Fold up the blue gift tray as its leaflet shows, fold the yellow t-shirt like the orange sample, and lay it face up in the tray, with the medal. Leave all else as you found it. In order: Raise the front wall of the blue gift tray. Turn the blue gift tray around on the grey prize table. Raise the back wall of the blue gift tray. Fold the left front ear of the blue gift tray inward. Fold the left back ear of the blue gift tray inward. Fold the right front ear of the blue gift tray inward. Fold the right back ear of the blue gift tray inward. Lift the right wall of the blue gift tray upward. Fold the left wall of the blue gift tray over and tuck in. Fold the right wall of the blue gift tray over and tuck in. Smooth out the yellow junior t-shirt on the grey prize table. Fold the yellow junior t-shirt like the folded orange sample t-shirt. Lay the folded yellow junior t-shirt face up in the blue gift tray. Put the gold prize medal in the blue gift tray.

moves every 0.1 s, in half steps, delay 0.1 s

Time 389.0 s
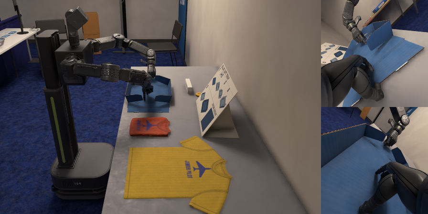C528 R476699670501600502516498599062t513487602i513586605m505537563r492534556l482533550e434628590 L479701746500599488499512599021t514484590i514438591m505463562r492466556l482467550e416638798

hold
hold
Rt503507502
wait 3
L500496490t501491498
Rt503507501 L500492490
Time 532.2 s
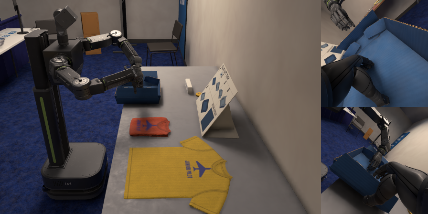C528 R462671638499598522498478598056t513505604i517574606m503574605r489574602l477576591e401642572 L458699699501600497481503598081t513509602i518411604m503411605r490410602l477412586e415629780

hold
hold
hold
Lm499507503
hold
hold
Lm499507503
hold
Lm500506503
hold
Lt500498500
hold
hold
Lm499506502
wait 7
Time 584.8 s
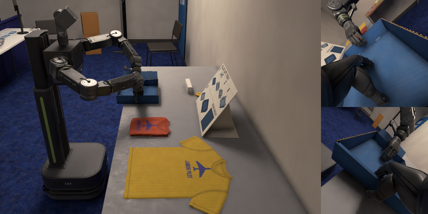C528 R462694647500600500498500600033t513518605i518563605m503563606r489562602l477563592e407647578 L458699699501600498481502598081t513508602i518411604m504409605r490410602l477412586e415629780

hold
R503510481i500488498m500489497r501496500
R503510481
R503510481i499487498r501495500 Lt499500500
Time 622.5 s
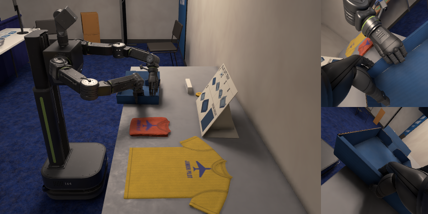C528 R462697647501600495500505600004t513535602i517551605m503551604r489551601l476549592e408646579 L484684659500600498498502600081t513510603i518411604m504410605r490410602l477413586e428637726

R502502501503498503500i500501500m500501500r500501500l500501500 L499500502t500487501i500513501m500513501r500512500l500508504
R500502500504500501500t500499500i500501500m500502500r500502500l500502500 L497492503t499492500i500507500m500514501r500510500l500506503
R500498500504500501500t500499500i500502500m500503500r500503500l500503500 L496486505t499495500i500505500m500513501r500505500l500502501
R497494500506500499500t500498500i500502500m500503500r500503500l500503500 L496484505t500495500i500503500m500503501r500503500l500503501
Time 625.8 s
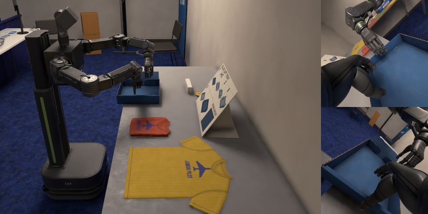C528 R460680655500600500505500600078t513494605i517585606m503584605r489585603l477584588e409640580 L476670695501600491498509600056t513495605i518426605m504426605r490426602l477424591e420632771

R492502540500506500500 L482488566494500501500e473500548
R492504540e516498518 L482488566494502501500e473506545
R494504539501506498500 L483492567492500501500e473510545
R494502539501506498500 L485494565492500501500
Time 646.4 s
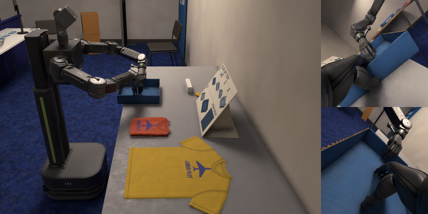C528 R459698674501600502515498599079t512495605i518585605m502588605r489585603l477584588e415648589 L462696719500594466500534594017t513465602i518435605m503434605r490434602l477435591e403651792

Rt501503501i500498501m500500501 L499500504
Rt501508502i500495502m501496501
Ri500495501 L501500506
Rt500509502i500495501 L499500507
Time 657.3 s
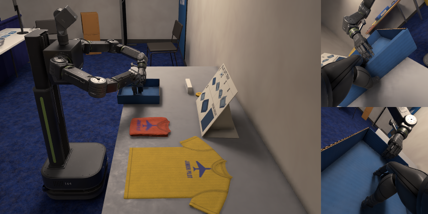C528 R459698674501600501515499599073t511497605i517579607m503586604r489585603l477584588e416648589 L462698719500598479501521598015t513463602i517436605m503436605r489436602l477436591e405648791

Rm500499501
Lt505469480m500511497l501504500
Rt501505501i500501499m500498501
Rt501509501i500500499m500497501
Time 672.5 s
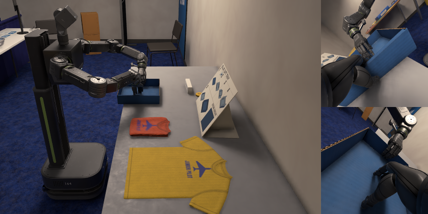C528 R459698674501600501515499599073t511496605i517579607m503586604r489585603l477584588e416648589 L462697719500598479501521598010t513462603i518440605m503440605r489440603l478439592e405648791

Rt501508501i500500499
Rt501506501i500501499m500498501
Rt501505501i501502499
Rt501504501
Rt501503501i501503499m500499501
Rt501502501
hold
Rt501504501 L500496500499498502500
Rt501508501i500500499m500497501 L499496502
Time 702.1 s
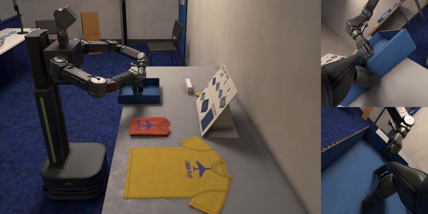C528 R459698674501600501515499599075t511499606i518583606m504589604r489585603l477584588e416647590 L462697721500597474500526597007t514461603i518441605m504441605r489441603l478438591e403649793

hold
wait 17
L502490504492496501500
L503490505
L503490505489496501500
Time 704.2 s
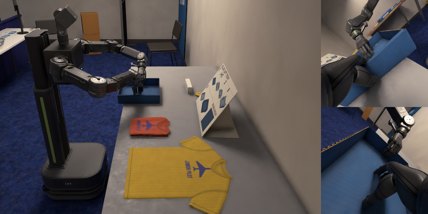C528 R459698674501600501515499599075t511499606i518583606m504589604r489585603l477584588e416647590 L462697721500597474500526597006t514461603i518442605m504441605r490442603l478438591e403649793

L502490507489498501500i499511497r500507497l499504501
L502490507489498501500e493502505
Rt502507501 L502490507489496501500e492502506
Ri500496501 L502490507487496500500e492502506
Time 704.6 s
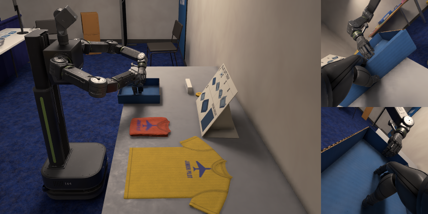C528 R459698674501600500515500599073t510500606i518583606m504589604r489585603l477584588e416647590 L462697721500596471500529596007t514461603i517442605m504442604r490442602l477437592e402649793

L502492507487496500500t506466474m500505499r501506498
L502492507486496501500
Rt502506501i500495501 L502492507486496501500
Rt502508501 L502492507486496501500
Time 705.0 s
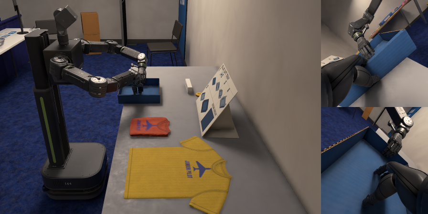C528 R459698674500600500515500599073t510501606i518582606m504590604r489585603l477584588e416647590 L462697721500595468501532595007t514461603i517442605m503442605r490442602l477437592e402650793

Rm500491501 L502492510
L504492508489496501500
hold
Rt503504500i500497500m500495501
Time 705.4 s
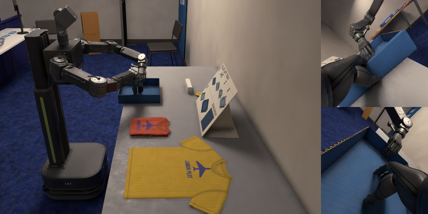C528 R459698674500600500515500599069t510503606i518581606m504587605r489585603l477584588e416647590 L462697722500594466501534594007t514462603i517442604m503442605r490442602l477437592e402651793

Rt503501500i500498500m500496501 Lt505465473i500510498m500504498r500505499l501505500
Rt503499500i500499500m500497501
Rt503497500i499500500
Rt503496500i500501500m500498501
Rt503495500
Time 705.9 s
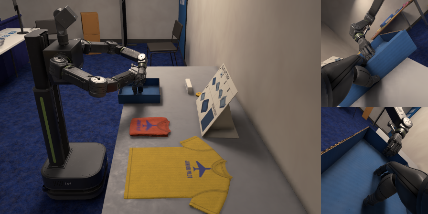C528 R459698674500600500515500599069t510502606i518582606m504586605r489585603l477584588e416647590 L462697722500594466501534594007t514462603i517442605m503442605r490442602l478437591e402651793

Ri500501500
Rt503494499
Rt503496499
Rt503498500i500499500m500498501
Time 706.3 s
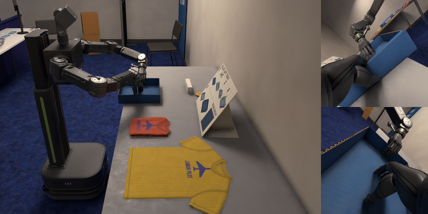C528 R459698674501600500515500599069t510502606i517582606m504586605r489585603l477584588e416647590 L462697722500594466501534594007t514462603i517442605m503442605r490442602l478437591e402651793

Rt503498500
Rt503496500i500500499
Ri500501500
Rt503495499 L502492504
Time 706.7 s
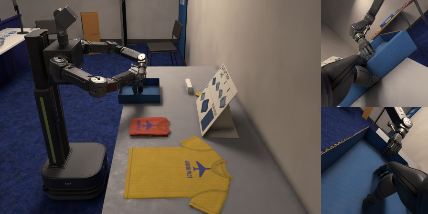C528 R459698674501600500515500599069t510502606i518582606m504586605r489585603l477584588e416647590 L462697722500594466501534594007t514462603i517442605m503442605r490442602l478437591e402651793

Rm500499501 L502492504494496501500
Rt503497499i500499500m500498501 L502492501500496500500
L502494501503496500500
Rt503496500 L501494498504496501500
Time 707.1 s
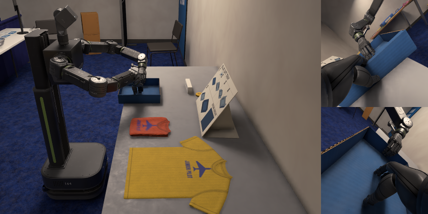C528 R459698674501600500515500599070t510502605i518583606m504586605r489585603l477584588e416647590 L462697722500595468501532595007t514461603i517442605m503442605r490442602l478438591e402650793

Rt503496500i500501500m500499501 L501496496507496501500
Rt503495500 L501496496507496501500
L501498493509496502500
Rt503495499 L501498493510496500500t504466474m500506498r500507498l499503500
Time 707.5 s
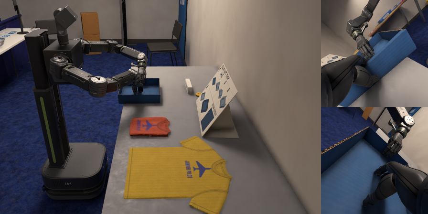C528 R459698675501600500515500599070t510501606i518583606m503585604r489585603l477584588e416647590 L462697722500596473500527596006t514460602i517442605m503442605r490442602l478439591e403649793

R495524493t503497500i500499500m500499501 L500500490512496502500
Rt503499500 L500500490513498500500
Rt503498500 L502500488514498502500l500503500
Rt503498500m500500501 L500502490514498502500
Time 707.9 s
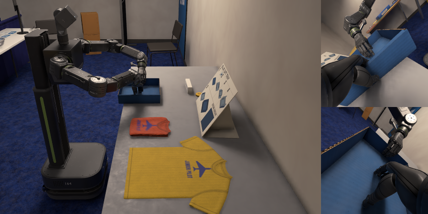C528 R459698675501600500515500599072t510499606i517583606m503584604r489585603l477584588e416647590 L462697722501598480499520598006t514460602i517442605m503441605r490442602l477440592e404647792

R497526495i500501500 L500502490514498502500
Rt503497499 L499502492517498501500
L500502490517498501500
L500504490517498501500l500502500e515480489
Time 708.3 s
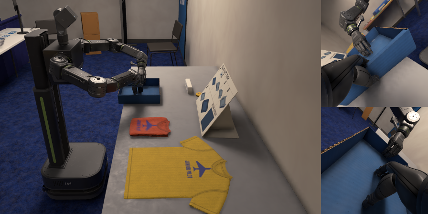C528 R459698674501600500515499599073t510498605i517582606m503584604r489585603l477584588e416648590 L462697721501599490499510599006t513460602i517442605m503442604r490442602l477441592e406644791

L500504490517500501500
L500504490517500501500r500506498l500502500
Rt503498500 L500504490
hold
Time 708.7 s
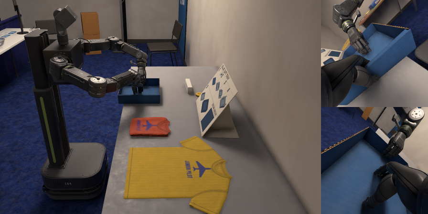C528 R459698674501600501515499599073t510497605i517582606m503584604r489585603l477584588e416648590 L462697721501600498499502600006t513460602i517442605m503442604r490442602l477442592e407641789

L501504493504498501500r500505499
hold
Lt504466474
hold
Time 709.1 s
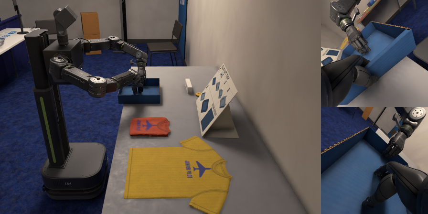C528 R459698674501600500515499599073t510497605i517582606m503584604r489585603l477584588e416648590 L462697721501600500498500600006t513460602i517442605m503442604r489442601l477442592e408641789

L501504493502500501500
Lm500505499
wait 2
L501504493499500502500
L499506494496500502500
L499506494496502502500
L500506497494502501500
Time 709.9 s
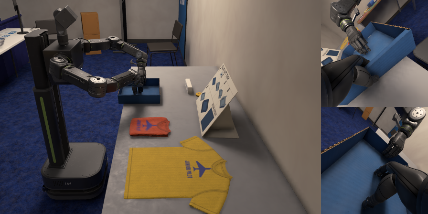C528 R459698674501600500515499599073t510497605i517582606m503584604r489585603l477584588e416648590 L462697721500600499499501600006t513460602i517442605m503442604r489442601l477442592e408641789

L500506497493502502500
L500506497493500502500
L498506499493500502500
L500504500493500502500r501505499
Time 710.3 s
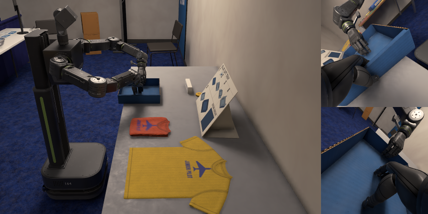C528 R459698674501600500515499599073t510498605i517582606m503584604r489585603l477584588e416648590 L462697721500600495500505600006t513460602i517442605m503442604r489442601l477442592e407643790

L500504500493500502500
L500504500493500502500i500511497m501506498l500502500
L500504500492500501500
L499502502492500501500i500512497
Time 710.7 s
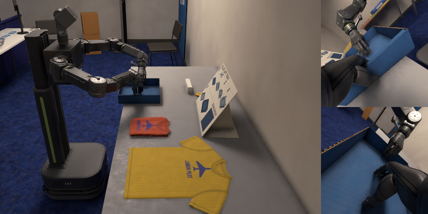C528 R459698674501600500515500599073t510498605i517583606m503584604r489585603l477584588e416648590 L462697722499599490500510599005t513458602i517442605m503441605r490442602l477441592e406644791

L499502502492498501500
L499500502492498501500t505470476l501504499
Lr500506498
hold
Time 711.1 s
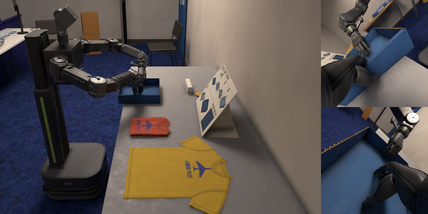C528 R459698674501600500515500599074t510497605i517583606m503584604r489585603l477584588e416648590 L462697722499599485501515599004t513457601i517441605m504441605r490441602l477440591e405646791

L500500500t505470477m500507498l501504500
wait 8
R502502501
R506480505497496503500
R511456512t502498500i500501499m500501501
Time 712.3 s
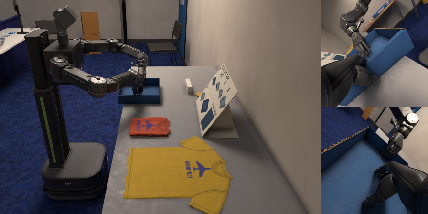C528 R459698674500600500515500599074t511497605i517583606m503584604r489585603l477584588e416648590 L462697722499599484501516599003t513457601i517441605m503441605r489441602l477440591e405646791

R516438518499494502500 Lt505471478i500513497
R525440523500494500500t500498499i500501499 Li500517496
R537454528500492500500t500499500
R532472521i500501500 Lt503473479m500508497
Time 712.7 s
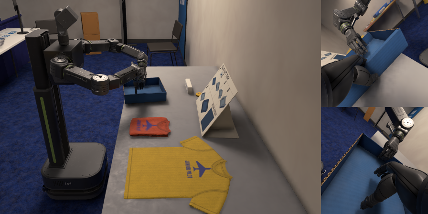C528 R462690677499600499512501599077t512495605i517584605m503585605r489585603l477584588e419644593 L462697722499599484500516599003t514456601i517439605m503441605r489443601l478443591e404646792

hold
R503496503
hold
R498498499 L498498499500500500500
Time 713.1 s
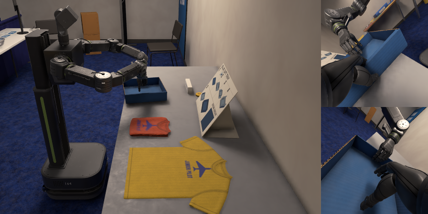C528 R466687680499600499510501600078t512494605i517585605m503585605r489585603l477584588e421643598 L462698722499599484500516599003t515456601i517440606m503441604r489443601l478443591e404646792

R504496508 Lt502473479l499499500
R510494519500498500500
R517492530500496500500
R520490532
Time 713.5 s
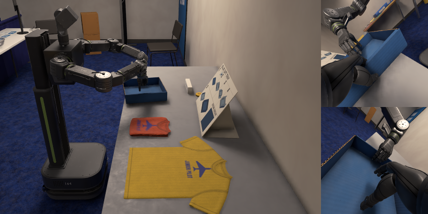C528 R467686682499600499509501600078t512494605i517585605m503585605r489585603l477584588e423643601 L463697722499599484500516599003t514456601i517440606m503441604r489443601l477443591e405646792

R520490532501496498500
R519490534501496498500
R519490534501496498500
R522490534500496500500 Lt501474480i500517495r500504500
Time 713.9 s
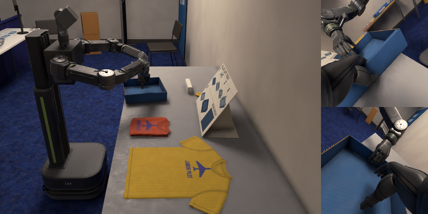C528 R471685687499600500507500600078t512494605i517585605m503585605r489585603l477584588e425643606 L463697722499599484500516599003t514456601i517440606m503441604r489443601l477443591e405646792

R522490534500496497500
R522488534501496498500
R519488534501496498500 Lr501505499
R519488534501496498500
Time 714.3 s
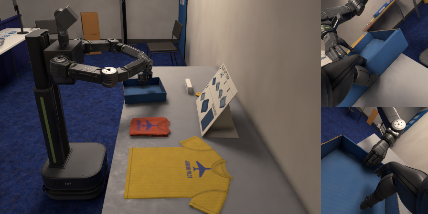C528 R475683693499600500504500600078t512494605i517585605m503585605r489585603l477584588e427642614 L463697722499599484500516599003t514456601i517440605m503442604r489443602l477443591e404646792

R519490534
R520490532500496497500
R520490532
R520488532501496498500
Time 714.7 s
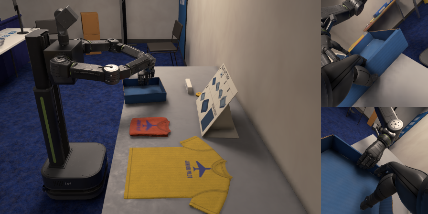C528 R479682699499600500502500600078t512494605i517585605m503585605r489585603l477584588e429642623 L463697722499599484500516599003t514456601i517440605m503442604r490443602l477443591e404646792

R522488534501496498500
R520490532
R515500526 Lt501474481
R509514518500498497500
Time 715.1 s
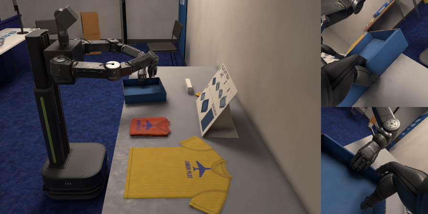C528 R483680706500600500499500600078t512494605i517585605m503585605r489585603l477584588e430640635 L463697722499599484500516599003t514456601i517440605m503442604r490443602l477443591e404646792

R504516508 L497498497
R500512500
R498502499500500500500
R497500497
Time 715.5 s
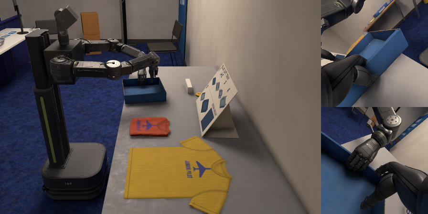C528 R484682708500600500499500600078t512494605i517585605m503585605r489585603l477584588e429641638 L463697722499599484500516599003t514456601i517440605m503442604r490443602l477443591e404646792

hold
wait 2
Lt500475481
R495498496
hold
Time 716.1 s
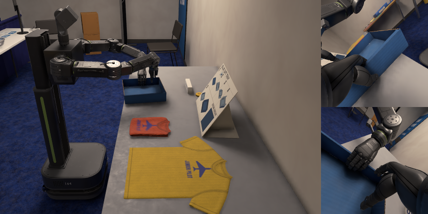C528 R484682708500600500499500600078t512494605i517585605m503585605r489585603l477584588e429641638 L462697722499599484500516599003t513456601i517440605m503442604r490443602l477443591e404646792

hold
hold
R499498502500494500500
R499498507500488500500
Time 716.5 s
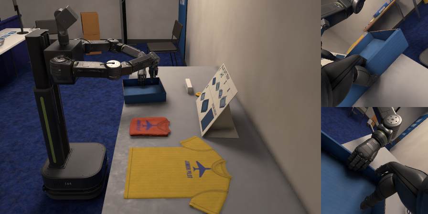C528 R484682708500600500498500600078t512494605i517585605m503585605r489585603l477584588e429641638 L462697722499599484500516599003t513456601i517440605m503442604r490443602l477443591e404646792

R501498511500484500500 Lt500475482i501516495
R500498513500482500500
R501500511500482500500
R498500512500484500500
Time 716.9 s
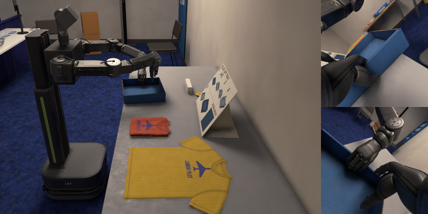C528 R485682710500600500489500599078t512494605i517585605m503585605r489585603l477584588e429640645 L462698722499599484500516599003t513457601i518440605m503442604r490443602l477442591e404646792

R496498507500488500500
hold
hold
hold
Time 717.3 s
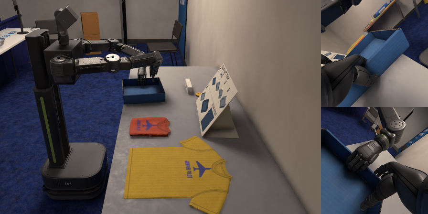C528 R485682711499600500482500598078t512494605i517585605m503585605r489585603l477584588e426637657 L462698722499599484500516599003t513457601i518440605m503442604r490443602l477442591e404646792

hold
hold
Lt500475483r500506498
R493498496
hold
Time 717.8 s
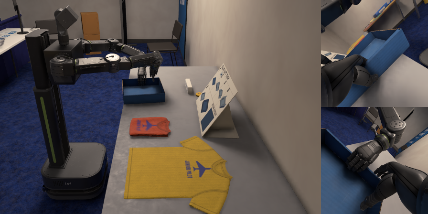C528 R485682711500600500482500598078t512494605i517585605m503585605r489585603l477584588e425637657 L462697722499599484500516599003t513457601i518441605m503442604r490443602l477442591e404646792

hold
hold
hold
R493502496
R493508496
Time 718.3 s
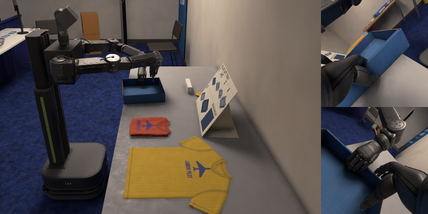C528 R485682711500600500482500598078t512494605i517585605m503585605r489585603l477584588e426637656 L462697722499599484500516599003t513457601i518441605m503442604r489444602l477442591e404646792

R493512496
R494514495
R494514495
R495518496
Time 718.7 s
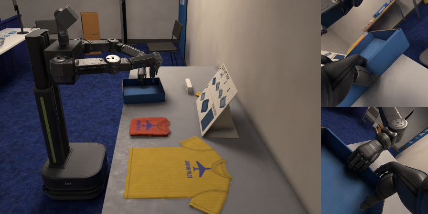C528 R485684711500600500482500598078t512494605i517585605m503585604r489585603l477584588e426638655 L462697722499599484500516599003t513457601i518441605m503442604r489444602l477442591e404646792

hold
Rm500498502
R494516495
R494516495496500499500m500498503
